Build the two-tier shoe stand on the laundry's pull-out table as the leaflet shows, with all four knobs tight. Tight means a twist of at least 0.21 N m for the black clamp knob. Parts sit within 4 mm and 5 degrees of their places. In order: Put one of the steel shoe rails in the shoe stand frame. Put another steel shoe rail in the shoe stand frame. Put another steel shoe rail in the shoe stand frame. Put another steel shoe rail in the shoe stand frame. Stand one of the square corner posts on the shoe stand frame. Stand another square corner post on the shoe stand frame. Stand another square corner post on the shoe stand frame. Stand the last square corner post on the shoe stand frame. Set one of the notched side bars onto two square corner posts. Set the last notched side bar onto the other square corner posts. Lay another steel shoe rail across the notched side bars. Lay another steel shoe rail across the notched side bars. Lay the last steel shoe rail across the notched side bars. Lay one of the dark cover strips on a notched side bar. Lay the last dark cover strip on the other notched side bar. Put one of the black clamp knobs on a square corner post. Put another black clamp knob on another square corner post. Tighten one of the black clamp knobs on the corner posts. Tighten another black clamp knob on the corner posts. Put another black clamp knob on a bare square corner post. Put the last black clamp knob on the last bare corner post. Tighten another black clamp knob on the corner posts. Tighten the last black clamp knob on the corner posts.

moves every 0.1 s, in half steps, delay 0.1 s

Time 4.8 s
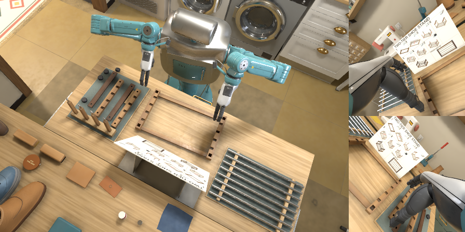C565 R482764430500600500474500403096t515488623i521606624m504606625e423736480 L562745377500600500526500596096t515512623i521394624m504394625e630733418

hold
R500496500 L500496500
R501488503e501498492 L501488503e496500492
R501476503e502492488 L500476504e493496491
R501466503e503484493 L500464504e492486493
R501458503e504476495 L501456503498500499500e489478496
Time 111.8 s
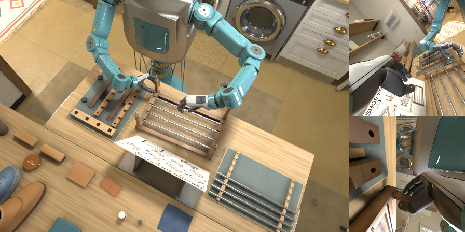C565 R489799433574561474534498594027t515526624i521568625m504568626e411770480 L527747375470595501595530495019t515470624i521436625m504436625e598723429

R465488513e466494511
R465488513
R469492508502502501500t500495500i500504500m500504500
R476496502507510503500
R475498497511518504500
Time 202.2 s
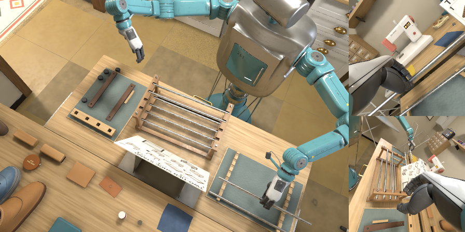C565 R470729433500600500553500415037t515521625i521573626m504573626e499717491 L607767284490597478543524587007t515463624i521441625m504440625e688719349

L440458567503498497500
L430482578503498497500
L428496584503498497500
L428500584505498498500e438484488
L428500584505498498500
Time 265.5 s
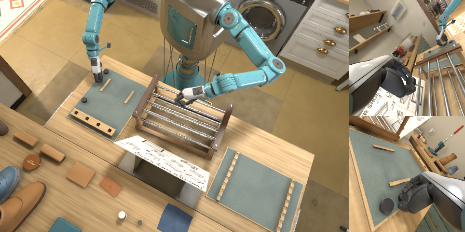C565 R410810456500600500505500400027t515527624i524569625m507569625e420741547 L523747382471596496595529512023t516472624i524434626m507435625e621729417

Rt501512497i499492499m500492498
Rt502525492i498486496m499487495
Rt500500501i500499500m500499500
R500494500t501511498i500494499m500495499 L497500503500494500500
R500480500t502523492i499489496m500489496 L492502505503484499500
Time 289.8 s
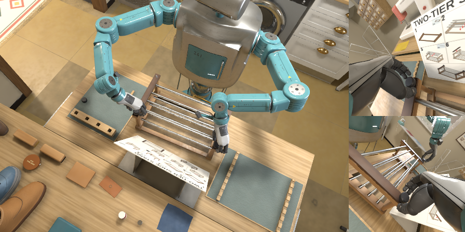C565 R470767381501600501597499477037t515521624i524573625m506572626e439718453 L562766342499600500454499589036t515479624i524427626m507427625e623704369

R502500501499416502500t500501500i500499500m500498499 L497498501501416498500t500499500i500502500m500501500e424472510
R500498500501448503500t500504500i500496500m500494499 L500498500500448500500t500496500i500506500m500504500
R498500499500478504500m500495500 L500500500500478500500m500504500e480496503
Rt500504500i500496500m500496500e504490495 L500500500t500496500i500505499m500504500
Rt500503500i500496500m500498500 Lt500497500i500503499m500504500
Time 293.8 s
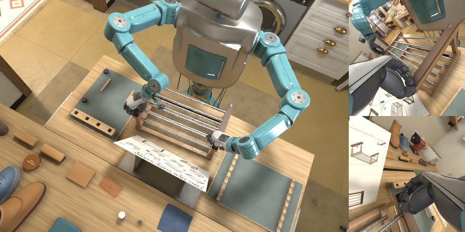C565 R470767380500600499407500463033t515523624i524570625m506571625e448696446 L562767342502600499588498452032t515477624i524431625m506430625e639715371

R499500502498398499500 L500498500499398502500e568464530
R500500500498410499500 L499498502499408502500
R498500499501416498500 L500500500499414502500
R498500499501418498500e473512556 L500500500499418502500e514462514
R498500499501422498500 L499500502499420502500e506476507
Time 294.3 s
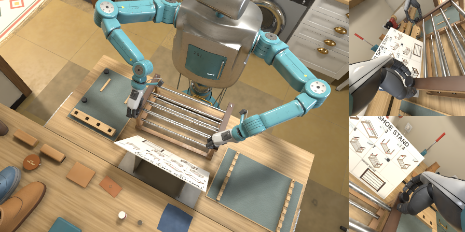C565 R471767381500600500461500408037t515521624i524572625m506573626e438699461 L562767342502600500596498529036t515479624i524427625m506428625e650708377

R497500501501424498500 L499498502499422502500
R498500499500424500500 L498498499499424502500
R497500497498426499500 L497498497499426502500
R497500497498426499500e487550500 L498500499499424502500
R498500499500420500500e492574488 L498500499500420500500
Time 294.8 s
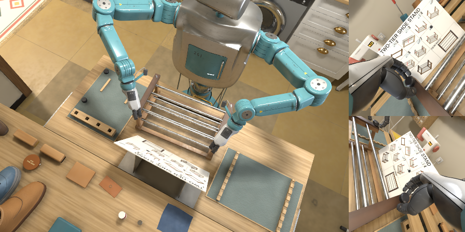C565 R470767381501600500535500406037t515521624i524572625m506573626e433705468 L562767342500600501549499587036t515479624i524427625m506427625e644704375

R499502502500416500500e500576472 L498500499500416500500
R498502499500406500500 L498500499500408500500
R499500497500396500500 L500500500500396500500
R501500498500388500500 L500502500501388498500e397500483
R503500499500386500500 L498502499501386498500e395500488
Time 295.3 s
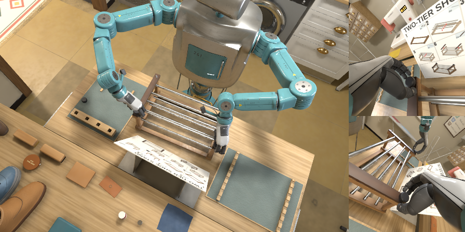C565 R470767381500600501589500454037t515521624i524572625m506573626e436717458 L562766342499600500478500598036t515479624i524427625m506427625e629702371

R503500499500394500500 L497502501501396498500e406486501
R503500499500410500500t500501500i500501500m500499499 L499500502500412500500i500501500e422472509
R500500500501440503500t500505500i500496500m500494499 L501498503500440500500t500495501i500505500m500504501e449474511
R500500500500472504500m501495500 L499498502500472500500
Rt500505500m501496500 Li500506500m500505500
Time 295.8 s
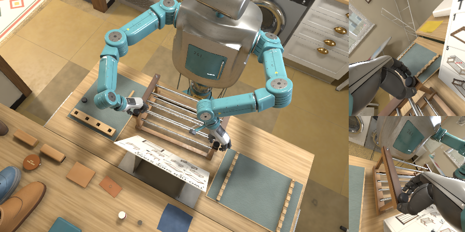C565 R470767381502600501593498537031t515524624i524570625m506569625e451719437 L562767342500600500412500547032t515477625i524430626m506429626e606698371

Rt500504500i500496500m500497500 Lt500496499i499503500
Rt500503499i500499500 Lt501487496i499507498m500507497
Rt501514496i499494499m499494498 Lt502482495i499509498m500508497
Rt502524492i498490497m499489496 Lt502484496
Rt502525492i498489497m500488495 Lt502484495i498509497m499508497
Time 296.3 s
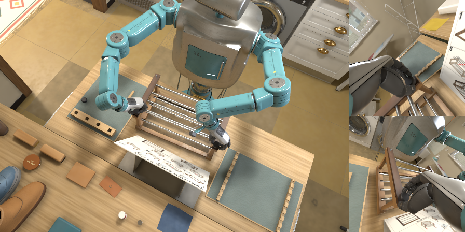C565 R470767380500600501593499538022t516529624i524566625m506566625e451719437 L562767342500600500411500546023t515472624i524434625m507434625e606698371

Rt502523492i498488497m500487495 Lt501486496i498509497m499507498
R500498500500506500500t501520493i499489497m500488495 L500500500500506500500t501488497i499507498m500505498
R500498500500532500500t501518494i499491497m500489496e476494525 L500500500500532500500
R499498502500564500500t501515495i499493498m500492497 L500498500500562500500t501489497
R497498501499590502500t501512497i499495499m500493498 L502498501500590500500m500504499
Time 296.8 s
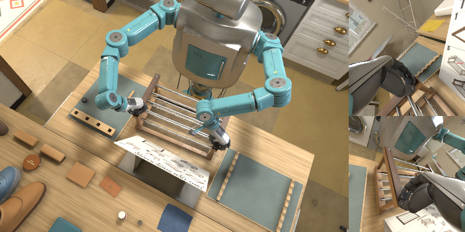C565 R470767380500600501597500523021t515529624i524565625m507566625e446718442 L562767342500600500420500559023t515472624i524434625m507434625e611697371

R497500501500606500500t501511497i499496499m499494498e436492596 L502500501500606500500i499506498e583484506
R499500502498614499500t501510497 L502500501500612500500
R499500502498612499500t501509498i499496499 L502500501500610500500t500490498
R500498500498602499500t501508498i500497499m500495498e473466571 L502500501500600500500t500490497e594506518
R500500500498592499500t501510497i500496499m500494498 L503500499500590500500t500489497i499507498m500505498
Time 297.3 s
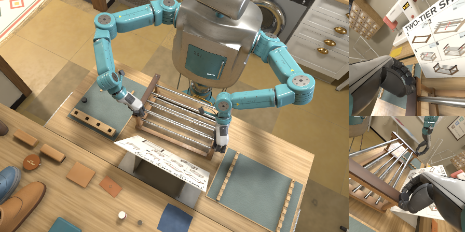C565 R470767381500600501576501435022t515528624i524566625m506566625e433714464 L562767342500600500501500600023t515472624i524433625m507434625e634696374

R502500501498586499500t501511497 L500500500502584501500
R501500503499582497500t501512497i499495499m500493498 L501500498502580501500t501487496i498508498
R502500501501580498500t501514497i499494499m500492498e505466504 L503500499502580501500m499506498e532512512
R500500500500578500500 L503500499500578500500t501486496
R500500500500576500500t501513497 L502500501500576500500t501485496i499509498
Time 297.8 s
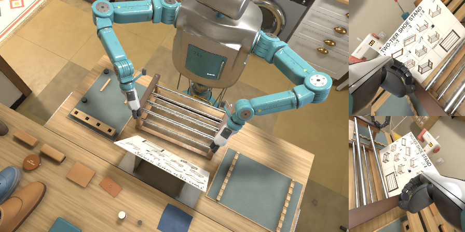C565 R470767381501600500511500401022t515529624i524565625m506566625e433705468 L562767342501600501569499572023t515472624i524433625m506434625e648699378

R500500500498574499500t501510497i499496499m500494498e515486467 L501500498500574500500t501484496i499510498m500507498e513534499
R501500498500576500500t501506499i499498500m500496499 L499500497500576500500e508556490
R501500498500580500500t501504499i499499500m500497499 L501500498500580500500t500485496i499509498m500506498e497572486
R503500499500584500500t500503499 L500500500500584500500t500488497i499507498m500504498e478574479
R502500501500594500500t500502499i500500499m500498499 L500500500500594500500t500491498i499505499m500503499
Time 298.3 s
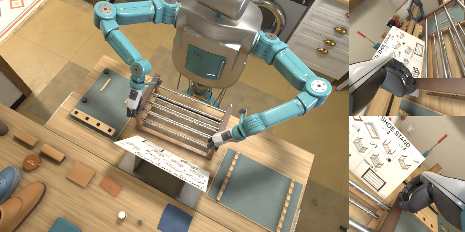C565 R470767381501600499451499413023t515528624i524566625m506566625e437703460 L562767342501600500598499519022t515472624i524434625m506435625e649709376

R500500500502606501500e555490416 L500500500500606500500t499492498
R500500500502614501500t501505499i500499500m500497499 L500500500500614500500t499493498m501502499
R502500501500614500500t502509498i499497499m500495498e564504421 L498502499500614500500
R502500501500602500500t502515497i499494499m500493498e563496436 L497502501500604500500t499494498
R502500501502586501500t502515496m500492497e560482450 L497500501500588500500t500494499i499504499e400492488
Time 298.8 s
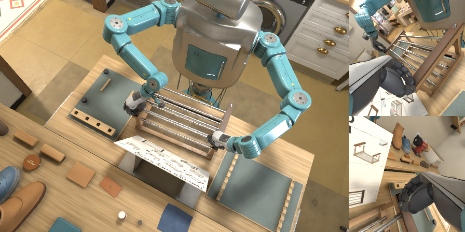C565 R470767381500600499401499488024t515527624i524566625m506566625e451702439 L562767342500600500573500432024t515472624i524433626m506434625e630718369

R502500501502556501500t501506499i500498500m500497499e544480469 L500500500499556497500t500497500i500502500m500501500
R503498499500524500500t500499500i500501500m500501500 L500500500497524497500t500499500i500499500m500499500
R500500500498486499500t500498500i500501500m500501500 L502500501497486497500t500501500i500498500
R500500500501450498500t500497500i500502500m500502500 L502500501499450497500t500501500i500498500m500498500
R500500500501420498500t500497500i500503500m500502500 L503500499498420499500t500502500i500497500m500497500
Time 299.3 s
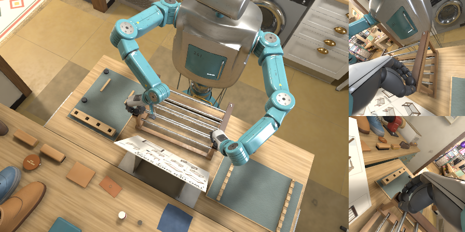C565 R470767381499600499403499526025t515526624i524567625m507567625e459698433 L562767342500600500542500409026t514474624i524432626m507433625e618717368

R502498501500400500500t500496500i500504500m500504500e448482559 L503500499498398499500t500504500i500496500m500496500e610494520
R501500503500388500500t500496500i500504500m500505500 L500500500500388500500t500504500i500496500m500496500
R499500502500386500500e437496583 L499498502499386502500t501503500e601480534
R497500501498396499500 L499498502499394502500e578470531
R500500500499406497500i500501500 L500498500499404502500
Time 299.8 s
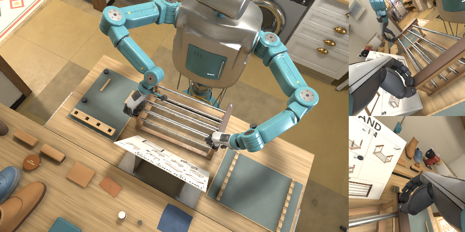C565 R470767381500600500419499442036t515521624i524572625m507572625e445696449 L562767342502600500597498475035t514478624i524427626m507428625e642715372

R500500500501414498500 L500500500499412504500t500501500
R498500499500418500500 L499500502499418504500e522464515
R498500499501420498500 L499500502499420502500
R497500501501422498500 L499498502500422500500e494490498
R497502501501426498500e488512525 L498500499499422502500
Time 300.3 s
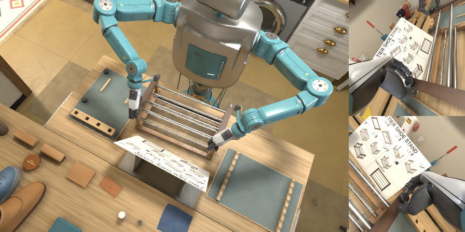C565 R470767381500600500485500401037t515521624i524573625m507573625e436699465 L562767342501600500586499551037t515479624i524427626m507428625e651707377

R497500497498426499500 L499498497499424502500
R497498497498426499500e491536501 L498498499499424502500
R498500499500422500500 L498500499500422500500
R498502499500418500500e497578475 L498500499500418500500
R501502498500410500500 L498500499500412500500
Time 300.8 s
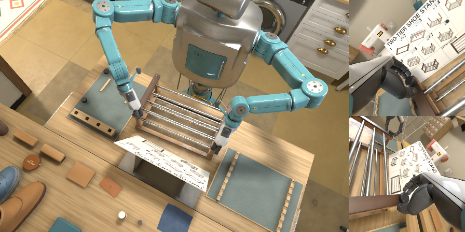C565 R470767381500600501556500417037t515521624i524573625m507573625e433711466 L562767342500600500526500596037t515479624i524427626m507428625e639705373

R497502501500398500500 L498500499500400500500
R501496498500390500500 L498500499500390500500e397492483
R503500499500386500500 L499502502501386498500e394484492
R503502499500390500500 L499502502503392499500e401466503
R503502499500406500500 L499500502500406500500e414468508
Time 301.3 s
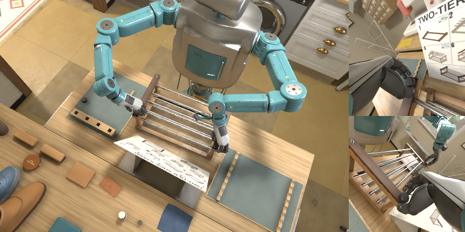C565 R470767381501600500599499487037t515521624i524573625m507573625e440718450 L562767342499600500446500584037t515479624i524427626m507428625e620704369

R500502500501430503500t501505500i500496500m500495500 L500500500500430500500t500495500i500506500m500504501e441476510
R500498500500462504500i500495500 L500498500500464500500
Rt500505500i500495500m500495500 L500498500500488500500t500495500i500506500m500505500
Rt500501500i500498500m500499500 Lt500499499m500502499
R498500499t500506499i499498500m500497499 Lt501490498i499506498m500506498
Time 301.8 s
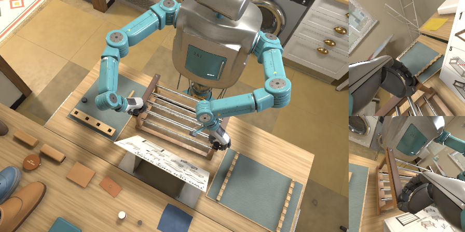C565 R470767381501600501593499538028t515525624i524568625m507568625e450718437 L562767342499600500411500546027t515475624i524433626m507432626e607699371

Rt501516495i499493498m499493497 Lt501483495i499509497m499508497
Rt503525491i498488496m499488495 Lt501486497i499507498m499506498
R500500500500502500500 L500500500500502500500t501485496i499507498m500507498
R500498500500524500500i498488496m500489496 L500500500500524500500t501486496
R500498500500554500500t502521493 L500500500500554500500t501487497m500506498
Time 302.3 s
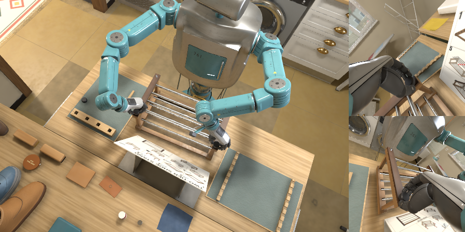C565 R470767381500600501593499537021t515530623i524566625m506566624e450718437 L562767342499600500412500547023t515472624i524435625m506434625e607699371

R499498502500582500500i499488497e442494574 L502500501500582500500t500488497i499506498
R499498502500602500500t502518494i499489497m500491497 L501500503500602500500
R499498502500612500500t502516495i499491498m500492498 L501500503500612500500e593488509
R501498503500614500500t502514496i498492498m500493498 L500500500500612500500t500486496i499507498
R502498501498606499500t502512497i498493498e468464580 L500500500500604500500m500507498
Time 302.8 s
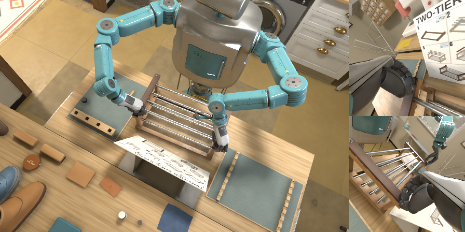C565 R470767381500600501594500465021t515530623i524566625m506566624e437717455 L562767342500600500467500594023t516472624i524435625m506434625e623696371

R502500501498594499500t502511497i499494498m500494498 L502500501500594500500
R500500500498586499500t502510498i499495499m500495499 L502500501499586502500
R500500500500582500500 L501500498501582503500
R502500501500580500500t502512497 L501500498502580501500e549510518
R502500501500580500500t502511497 L501500498502578501500
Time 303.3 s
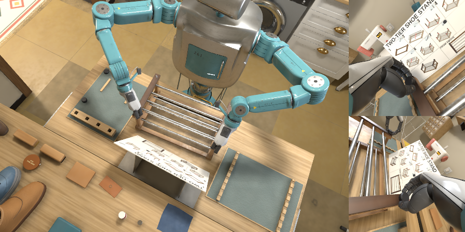C565 R470767381501600500529500404023t515528624i524566625m507566625e433708469 L562767342500600500555499583023t515472624i524435625m506434625e646700377

R502500501500578500500t502509498m500496499e504496482 L502500501500576500500
R500500500500578500500 L501500498500576500500
R501500498500578500500t502508498i499496499 L501500498500578500500e509548493
R501500498500582500500 L501500498500580500500t500487497m500506498e497572486
R501500498500584500500 L501500498500584500500e482576480
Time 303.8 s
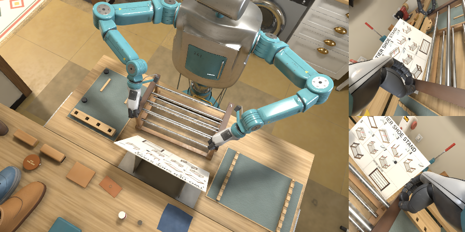C565 R470767381501600499467500406023t515528624i524566625m507566625e435707463 L562767342501600500593499536023t515472624i524435625m506434625e649705377

R502500501502592501500m499497499 L500500500500592500500
R500500500502604501500 L500502500500604500500t500488497i499506499
R501500498502612501500e560500414 L500502500500612500500
R503500499502614501500e569486419 L500502500500616500500t499489497m500505498
R502500501502606501500t502511498i500494499m500495499e575468430 L500500500500606500500t499490498i499505499
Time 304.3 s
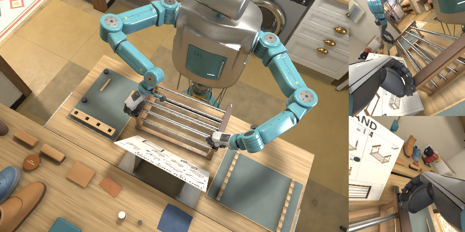C565 R470767380501600498404500474023t515528624i523566625m506566625e449704440 L562767342500600500582500443023t515472624i524435625m506434625e631718369

R502500501502592501500m500495498e569460447 L497500501500590500500t499492498m500504498
R502498501502564501500t501505499i499497499m500497499e552472464 L498500499499564497500t500496499i500502499m500502499
R502500501502530501500t500499500i499500500m500501500 L500500500499532497500t500499500i501500500m500500501
R499500502500488500500t500499500i499501500 L500500500499488497500t500501500i500499500m500499500
R500498500500442500500t500499500i500502500m500502500e474482529 L500500500499442497500t500501500i500498500m500498500e566492508
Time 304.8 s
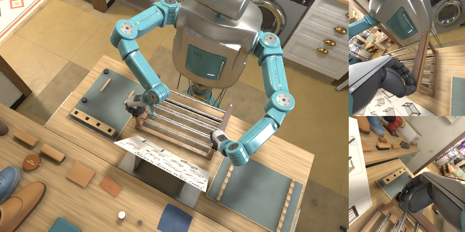C565 R470767380499600499404499529024t514527624i524567625m506566625e459699433 L562767342499600500539501408025t515474624i524434625m507433626e618719367

R501500503500410500500t500498500i500503500m500503500 L502502501499410497500t500502500i499498500m500498500
R501500503500394500500t500497500i500503500m500503500 L504500500498394499500t500502500i500497500m500497500
R499500502501390498500t500495500i500504500m500505500e438490575 L502500501500388500500t500504500i500495500m500496500e611488529
R499500502501390498500 L500498500499388502500
R499500502500396500500e444506581 L500498500499394502500i500497500m500498500e573466532
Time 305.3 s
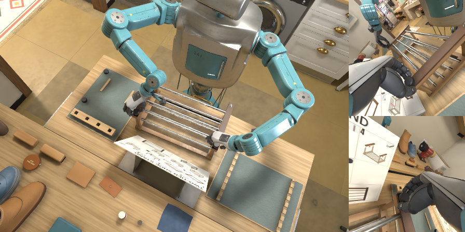C565 R470767380500600499415500447034t515523624i523571625m506571625e445696449 L562767342502600500595498468033t515477624i524429625m507429625e643716373

R499500502500406500500m501501500 L500498500499404502500
R500500500500414500500 L499498502499414502500t500501500
R498500499499418497500e470516557 L499500502499418502500
R498500499501420498500 L497500501499420502500
R496500500501420498500e491506524 L497500501499420502500e487468500
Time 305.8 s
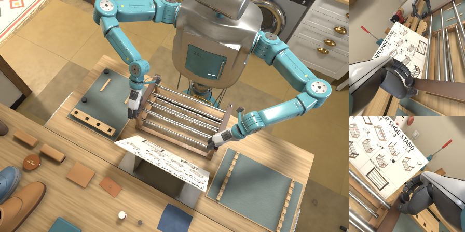C565 R470767381500600500481500402036t515521624i523572625m507573625e436699465 L562767342501600500588499548037t515479624i524427625m507427625e651708377

R496500499501422498500 L498500499499420502500
R497500497498426499500e488536510 L499498497499422502500
R499500497498426499500 L499498497500424500500
R498500499500422500500 L498498499500422500500
R498498499500414500500e498582471 L498500499500414500500e427482477
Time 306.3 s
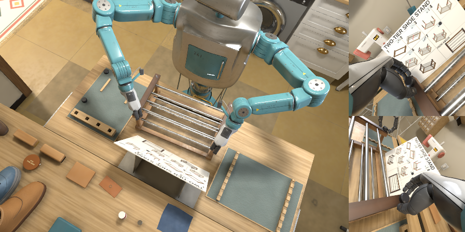C565 R470767381501600500548500412037t515521624i523572625m507573625e434707467 L562767342500600501536499593037t515479624i524427625m507427625e641703374

R500500500500406500500 L500500500500406500500
R497504501501396498500 L498500499500398500500
R501500498500390500500 L497500501500392500500e401498484
R503502497500394500500 L500502500501394498500
R503500499500410500500t500504500i500496500m500496500 L499500502501410498500t500496500i500504500m500504500e420502496
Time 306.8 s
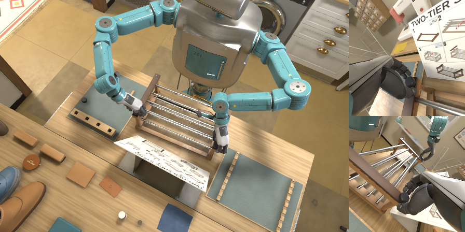C565 R470767381501600501598499482037t515521624i523572625m507573625e441719449 L562767342499600500450500587037t515479624i524427625m507427625e618702369

R500500500499448502500t500506500i500495500m500495500 L499502504501448498500t500495500i500505500m500505500
R500498500501482503500i500495500m500495500 L499500502t500495500i500505500m500505500
Rt500502500i500499500m500498500 Lt500496500i500504500m500504500
Rt501509498i500496499m500496499 Lt500495499i500503499m500503499
R500500500499500502500t502519494i499491497m499492497 Lt501486496i499507498m499507497
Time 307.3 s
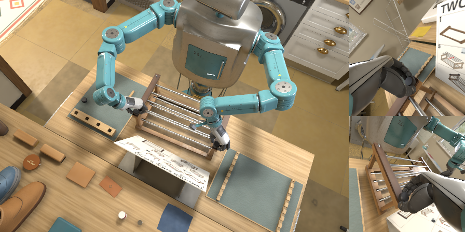C565 R470767381501600501599499514027t515526625i524567625m507568625e445719443 L562767342500600500425500566026t515474624i524433626m507433625e613702369

R500500500t503525491i499488496m499489495 Lt502477493i498511497m499510496
Rt502522493m499490496 Lt502480493
Ri498488497 Lt502480494i498511497m500511496
R500498500500502500500t502520493i498489497m500491497 L500498500500502500500t502483495i499510497m500509497
R500500500500532500500t502518494i498490497m500492497 L500498500500530500500t501484495
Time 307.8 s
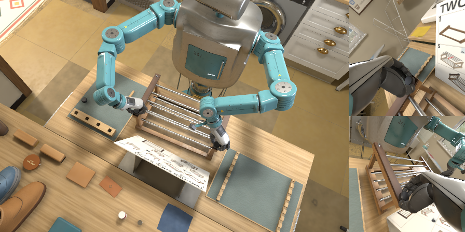C565 R470767381500600501599500514021t515530624i524566625m506566624e445719443 L562767342500600500425500567022t515471624i524434625m506434625e613702369

R500500500500570500500t502516495i499491498m500493498e456492560 L500498500500568500500t501486496i499508498m500507498e552484503
R499500504500596500500t502514496i499492498m500494498 L502498501500596500500t500488497i499507498m500506498
R499500504500608500500t502513496i499493498 L502498501500608500500t500490497e596494513
R501500503498606499500t502512497 L502500501500606500500t500491498i499506499m500505499
R501500503498596499500t502511497i499494499m500495499e475466566 L502500501500596500500i499505499e587504520
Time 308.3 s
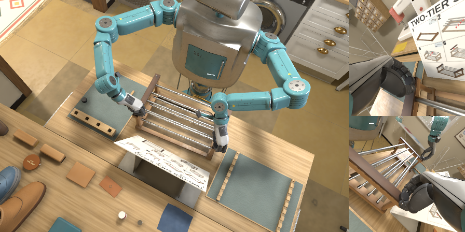C565 R470767381500600501584501446022t515529624i524566625m506566624e434716462 L562767342501600500487500599023t515472624i524434625m506434625e632701372

R501500503498590499500 L502500501502588501500t500491498m500504498
R501500503501586498500 L500500500501584503500t500492498i499504499m500503498
R501500503501582498500t502510497m500496498 L501500498501582503500t499494499
R501500503500580500500t502509498i499495499e503466499 L502500501502582501500m500503499e540500519
R502500501498578499500m500497499 L502500501500580500500t499492498m500504499
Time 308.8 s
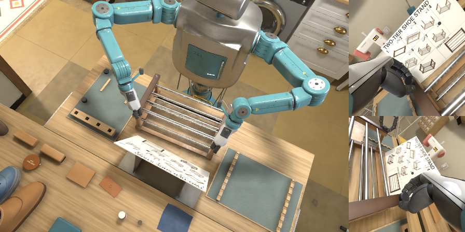C565 R470767381501600501521500402023t514528624i524566625m507566625e433707469 L562767342500600501561499579023t515472624i523434625m506434625e648703377

R500500500498578499500m500496499 L501500498500576500500
R501500498500578500500t502510498 L501500498500576500500
R503500499500580500500e522486446 L501500498500578500500i500505499e500540489
R503500499500580500500 L501500498499578502500e487556484
R502500501500586500500 L500500500499588502500e470560478
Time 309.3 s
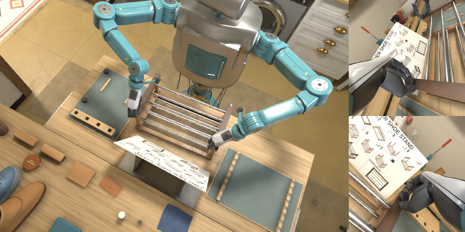C565 R470767381501600499459500409023t514528624i524566625m507566625e436705462 L562767342501600500596499528023t515472624i524434625m506434625e650707377

R500500500502600501500t502508498i499496499m499496499 L500500500500602500500
R501502498502612501500t502507498m499497499e560496409 L500500500500612500500t499493498i499504499
R503500499502616501500 L499500502500614500500m500503499
R504502501502612501500t502507498e569492425 L499500502500612500500
R504502501502604501500t502508498e573474436 L499500502500606500500m500504499e387496483
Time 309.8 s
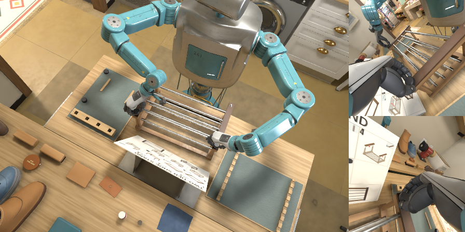C565 R470767381500600498403500476023t514528624i523566625m506566625e448703442 L562767342500600500581500442023t515472624i524434625m506434625e634718370

R502500501502580501500t501504499i500498499m500498499e559474456 L499500502498580499500t500496499i500502499m500502499
R503500503503542499500t500499500i500501500m500499500 L501498503499540497500t499500500i501500500m500499500
R503498503501490498500t500498500i500502500m499500500 L502498501499506497500t499501500i500499500m500498500
R500500504500438500500t501498500i500502500m500501500e471480532 L502498501499486497500t499501500i500498500m500497500
R499500504500402500500t500497500i499503500m500502500 L500500500498474499500t499501500i500497500m500498500
